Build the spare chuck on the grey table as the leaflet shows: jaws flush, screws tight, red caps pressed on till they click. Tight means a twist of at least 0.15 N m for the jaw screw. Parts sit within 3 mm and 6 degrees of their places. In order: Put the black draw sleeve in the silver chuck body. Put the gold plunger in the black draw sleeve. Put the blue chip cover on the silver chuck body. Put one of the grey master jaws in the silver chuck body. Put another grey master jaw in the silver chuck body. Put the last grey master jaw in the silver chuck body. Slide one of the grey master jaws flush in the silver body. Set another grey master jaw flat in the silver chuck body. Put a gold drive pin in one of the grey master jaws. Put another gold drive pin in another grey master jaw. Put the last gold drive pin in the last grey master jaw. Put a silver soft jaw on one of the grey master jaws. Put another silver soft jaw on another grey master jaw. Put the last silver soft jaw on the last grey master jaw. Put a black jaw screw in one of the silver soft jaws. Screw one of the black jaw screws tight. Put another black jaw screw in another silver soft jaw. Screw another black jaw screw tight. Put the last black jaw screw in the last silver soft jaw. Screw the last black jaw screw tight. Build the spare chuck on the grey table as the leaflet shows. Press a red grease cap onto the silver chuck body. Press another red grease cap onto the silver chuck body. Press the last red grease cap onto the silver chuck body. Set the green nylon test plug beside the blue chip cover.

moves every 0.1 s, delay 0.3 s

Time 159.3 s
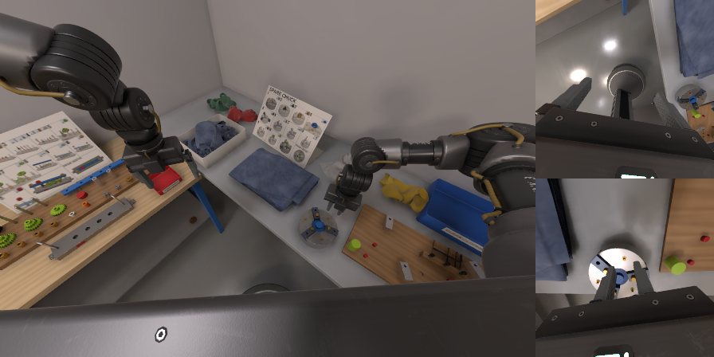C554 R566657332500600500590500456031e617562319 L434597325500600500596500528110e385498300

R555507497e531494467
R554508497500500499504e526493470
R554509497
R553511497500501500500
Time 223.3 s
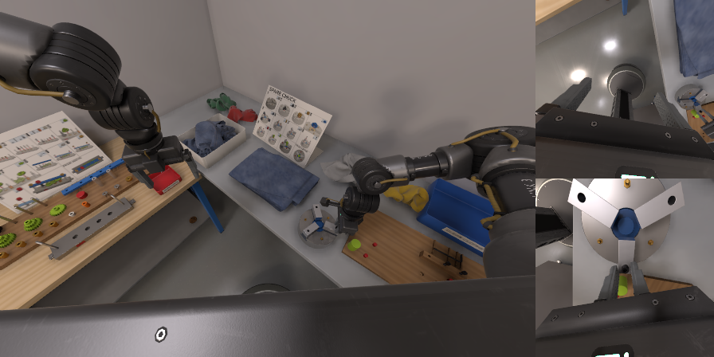C554 R565661316500600500509500600022e619563318 L434597325500600500596500528110e385498300

R500499500500442500478
R500500500499463500500
hold
R500500500500498500500
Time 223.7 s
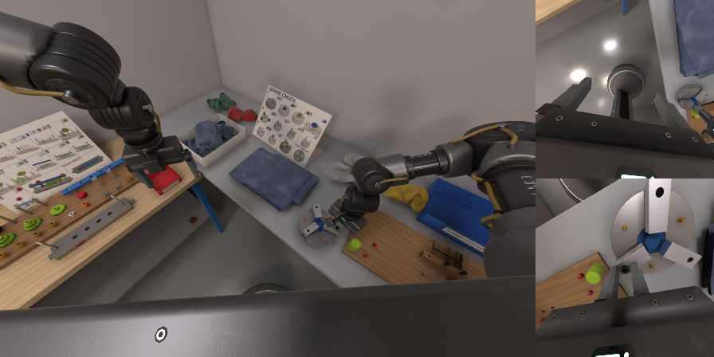C554 R565661316500600500428500569022e618561319 L434597325500600500596500528110e385498300

R500500500500504500500
R500500500500525500500e500500500
R500500500500548500500
R500500500501559500500
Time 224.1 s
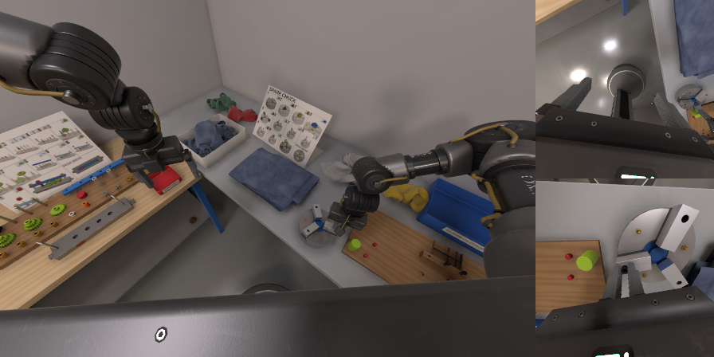C554 R565661316500600500409500542012e618561319 L434597325500600500596500528110e385498300

R500500500501562500500e502502499
R500500500500562500500
R500500500500563500500
R500500500500563500500
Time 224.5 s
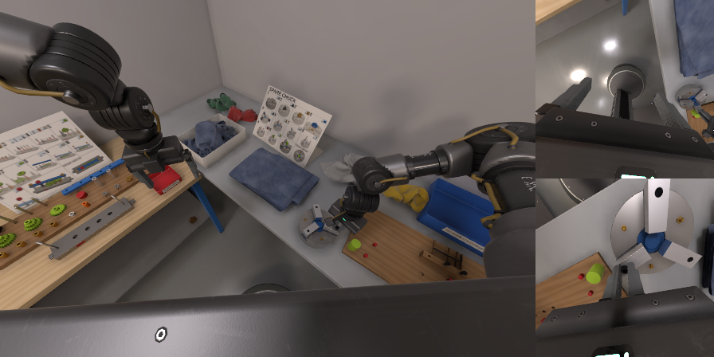C554 R565661316500600500455500589012e618562318 L434597325500600500596500528110e385498300

R500500499501562500500e502501499
R500500499501562500500
R500500499500562500500
R500500500500562500500
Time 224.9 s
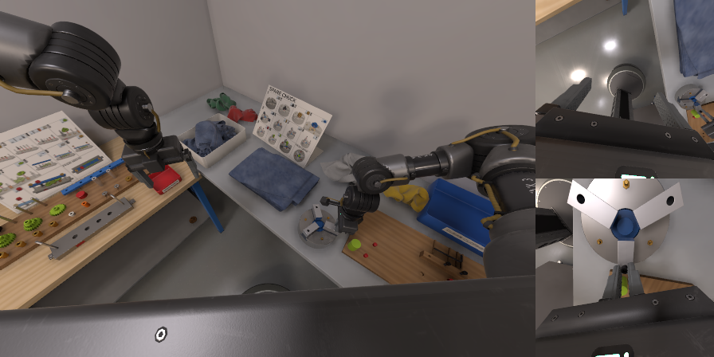C554 R565661316500600500531500595012e619563318 L434597325500600500596500528110e385498300

R500500500500563500500e501502499
R500500500500562500500
R500500500500562500500
R499500500500562500500
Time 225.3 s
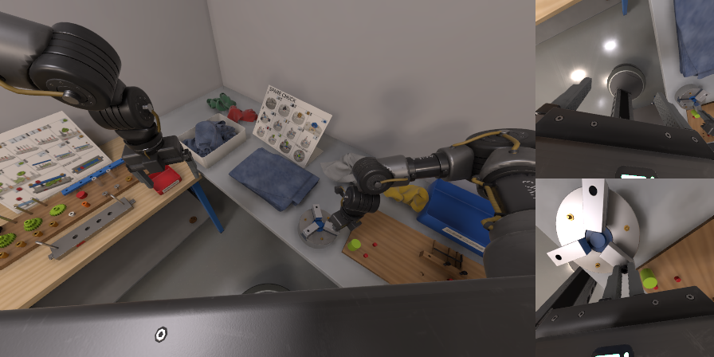C554 R565661316500600500597500525012e620565317 L434597325500600500596500528110e385498300

R499500500500562500500e500503499
R499500500500563500500
R499500500500562500500
R499500500500562500500e501502499
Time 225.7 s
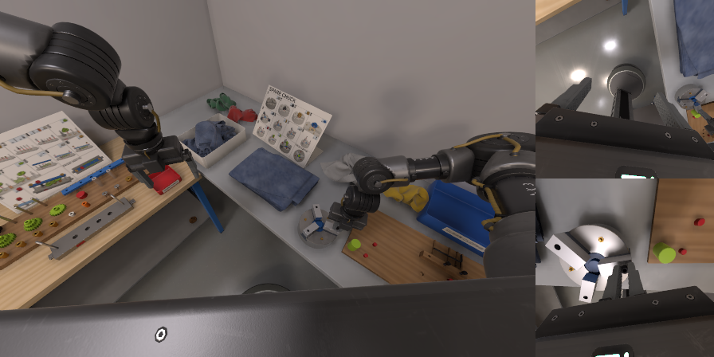C554 R565661316500600500587500450012e620566316 L434597325500600500596500528110e385498300

R500500499500563500500
R500500500500562500500
R500500500500563500500e500502499
R500500500500562500500
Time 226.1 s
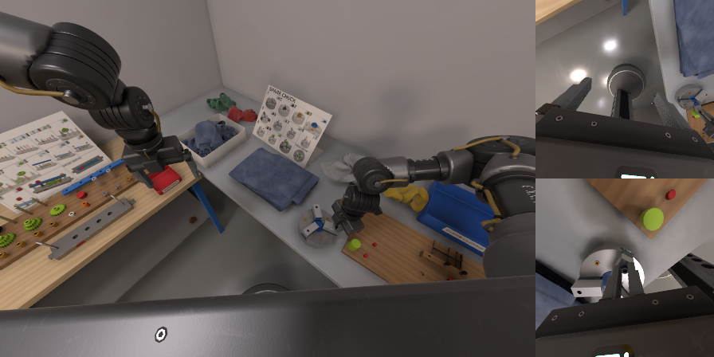C554 R565661317500600500505500400012e620567315 L434597325500600500596500528110e385498300

R500500500500562500500
R500500500500562500500
R500500500500559500500e499501500
R500500500500538500500
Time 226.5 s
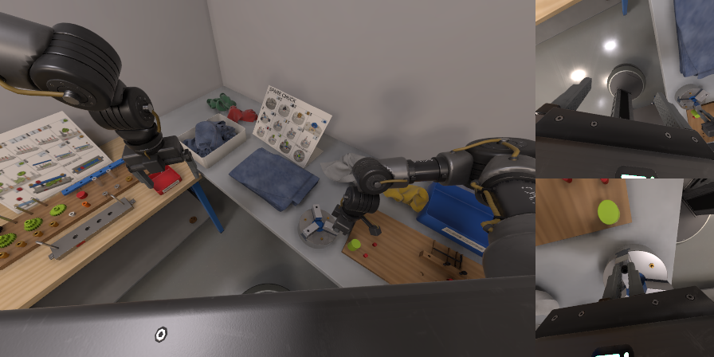C554 R565662316500600500433500426012e621568315 L434597325500600500596500528110e385498300

R500500500500515500500
hold
hold
R500500500500500500510
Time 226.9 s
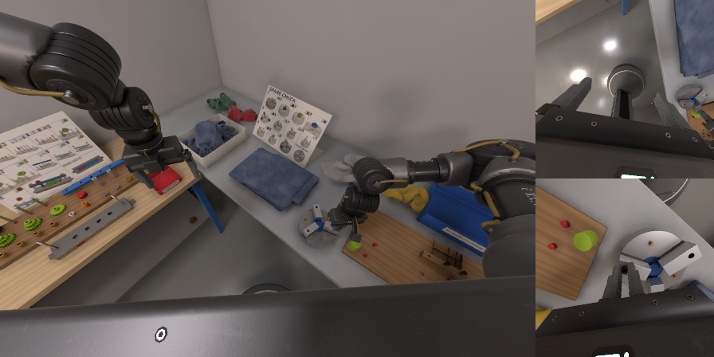C554 R565661316500600500400500492012e621569315 L434597325500600500596500528110e385498300

R500500500500496500509
R500500500500475500500
R500500500500453500500
R500500500500440500500
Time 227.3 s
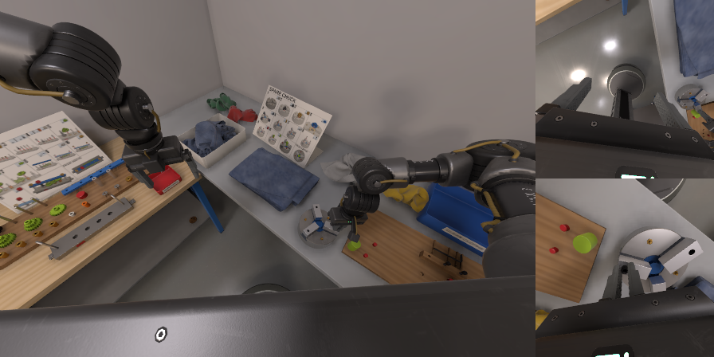C554 R565661316500600500400500495014e621569315 L434597325500600500596500528110e385498300

R500500500500438500500e499496502
R500500500500438500500
R500500500500437500500
R500500500500438500500e499496502
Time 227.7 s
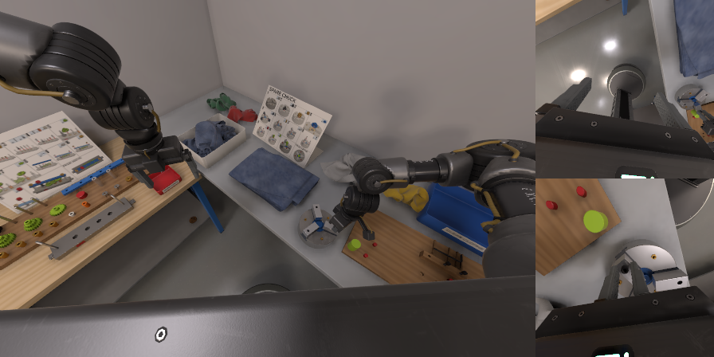C554 R565662316500600500425500434021e621569315 L434597325500600500596500528110e385498300

R500500500500438500500
R500500500500438500500
R500500499500438500500
R500500500500437500500e499497502
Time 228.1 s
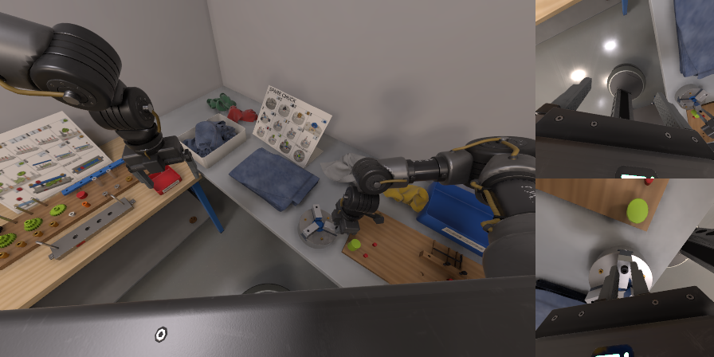C554 R565662317500600500515500401021e620567316 L434597325500600500596500528110e385498300

R500500500500438500500
R500499500500438500500
R500499500500438500500e499495502
R500500500500437500500
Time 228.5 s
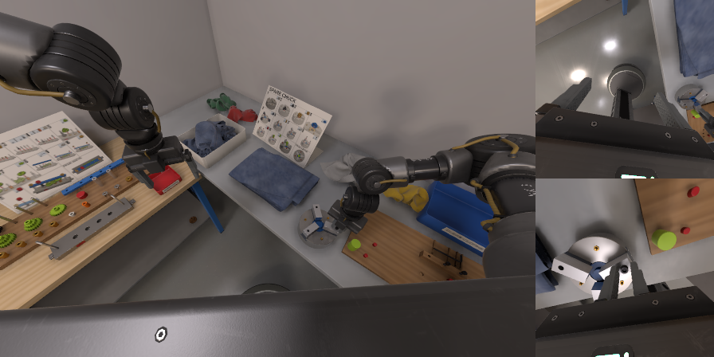C554 R565662316500600500581500441021e620566316 L434597325500600500596500528110e385498300

R500500500500437500500
R500500499500438500500e499496502
R500500500500438500500
R500500500500437500500
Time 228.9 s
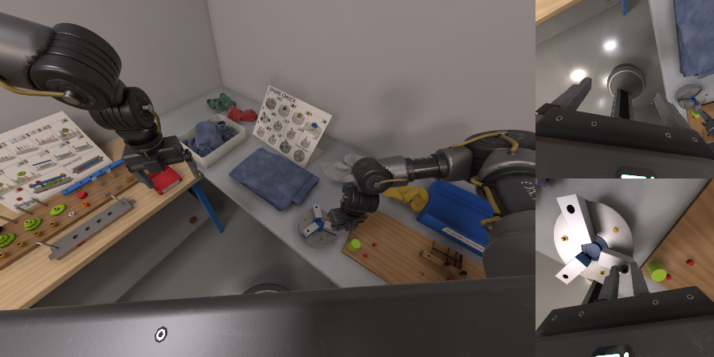C554 R565662316500600500593500536021e619565317 L434597325500600500596500528110e385498300

R500500500500438500500
R500500500500438500500e500495502
R500500500500437500500
R500499500499438500500
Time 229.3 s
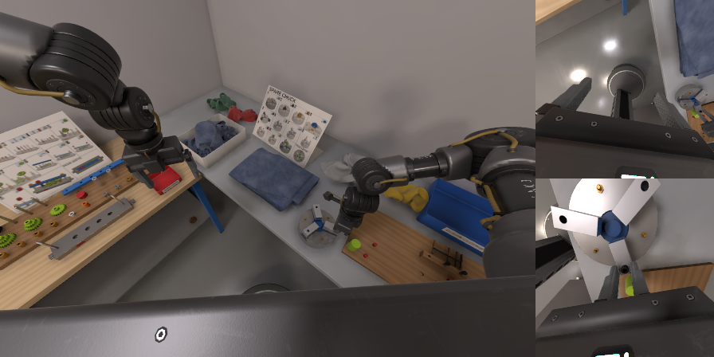C554 R565662316500600500531500595021e619564318 L434597325500600500596500528110e385498300

R500499500499438500500
R500500500500438500500e498494503
R500500499500442500479
R500500500500462500500
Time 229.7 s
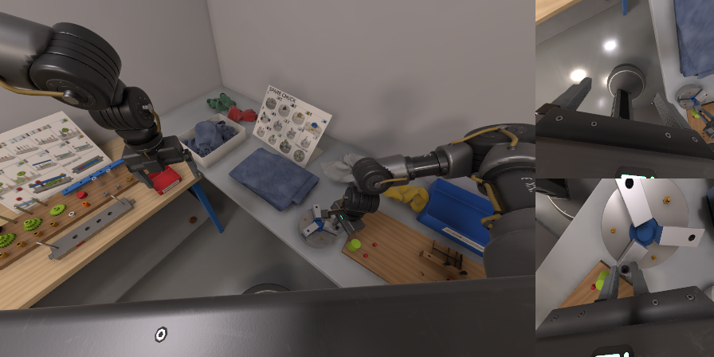C554 R565662317500600500455500589021e618562318 L434597325500600500596500528110e385498300

R500500500
hold
R500500500500504500500
R500500500500525500500
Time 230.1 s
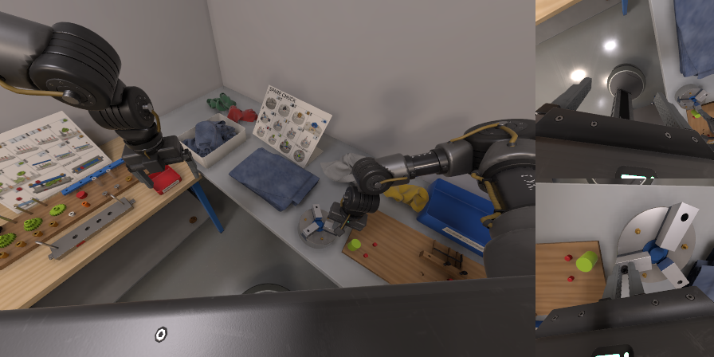C554 R565661316500600500409500542012e618561319 L434597325500600500596500528110e385498300

R500500500500548500500
R500500500500559500500
R500500500500561500500e501502499
R500500500500562500500
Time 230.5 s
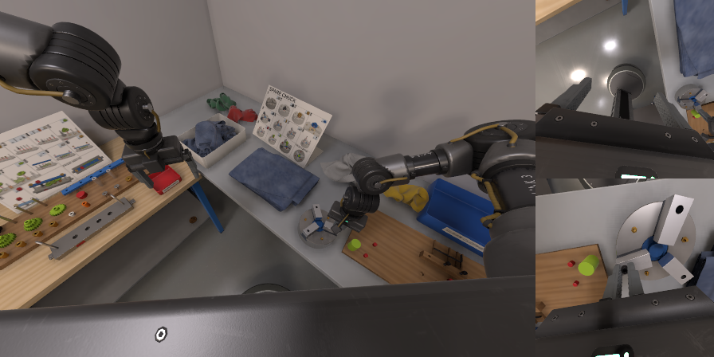C554 R565661316500600500422500562012e618561319 L434597325500600500596500528110e385498300

R500500500500563500500
R500500499500562500500
R500500499500562500500e500502499
R500500499500562500500
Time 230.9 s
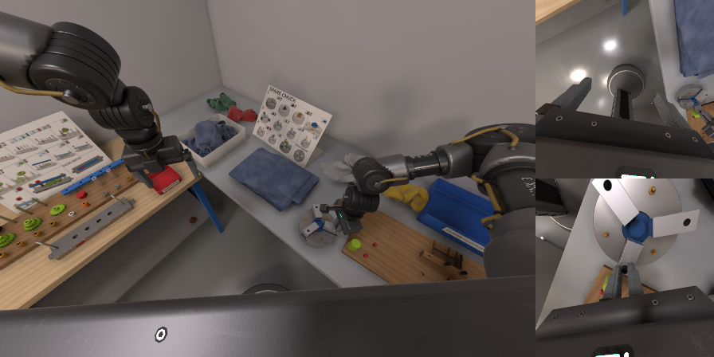C554 R565661317500600500509500600012e619563318 L434597325500600500596500528110e385498300

R500500500500562500500
R500500500500562500500
R500500500500562500500e500502499
R500500500500562500500
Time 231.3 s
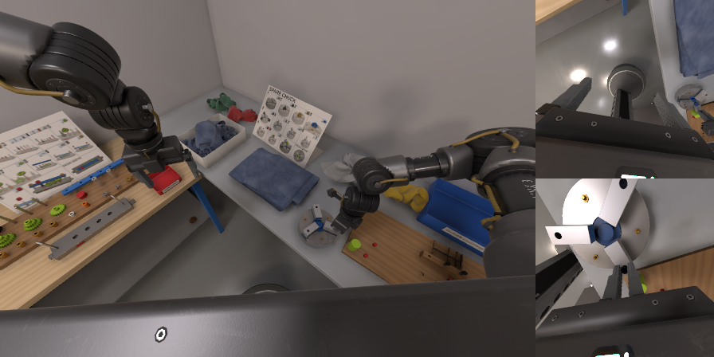C554 R565662316500600500576500564012e619564317 L434597325500600500596500528110e385498300

R500500500500562500500
R500500500500562500500
R500500500500562500500e499501500
R499500500500562500500
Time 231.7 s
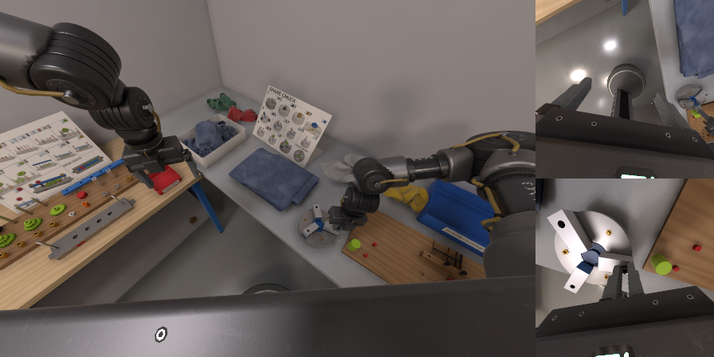C554 R565662317500600500595500470012e620566316 L434597325500600500596500528110e385498300

R499500500500562500500
R499500500500562500500
R500500500500562500500
R500500500500562500500e500502499
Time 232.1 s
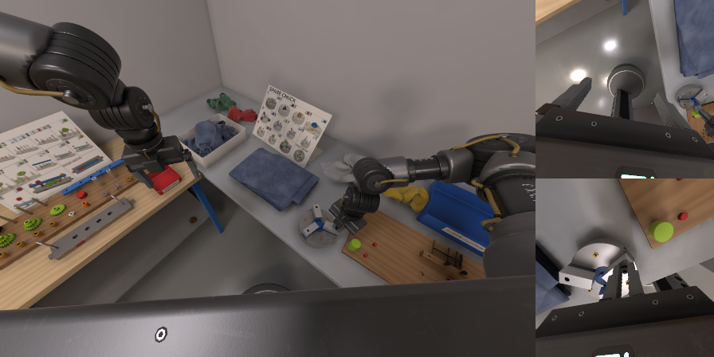C554 R565662317500600500547500412012e620566316 L434597325500600500596500528110e385498300

R500500500500563500500
R500500500500562500500
R500500500500562500500e501502499
R500500500500563500500
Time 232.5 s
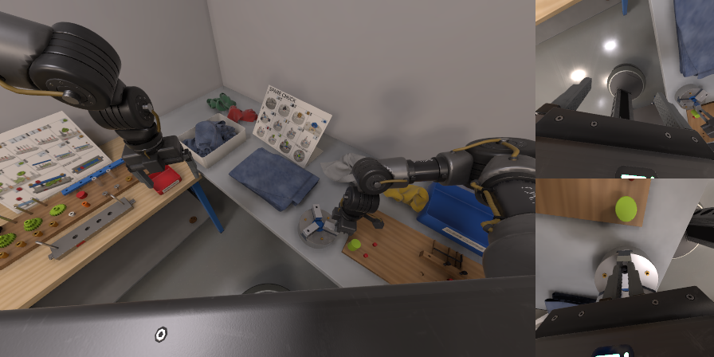C554 R565662316500600500461500408012e621568315 L434597325500600500596500528110e385498300

R500500500500558500500
R500500500500537500500
R500500500500515500500
hold
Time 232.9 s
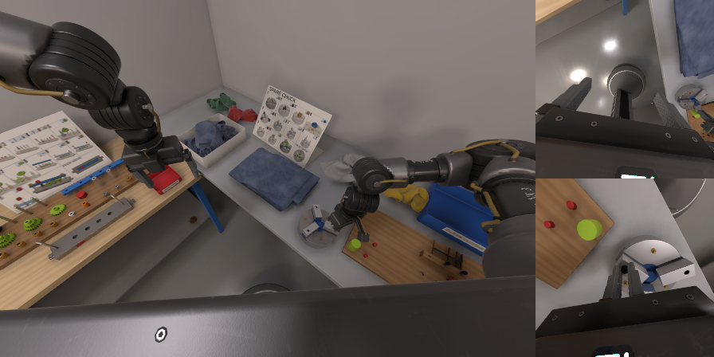C554 R565662316500600500404500472012e621569315 L434597325500600500596500528110e385498300

hold
R500500500500500500510
hold
hold
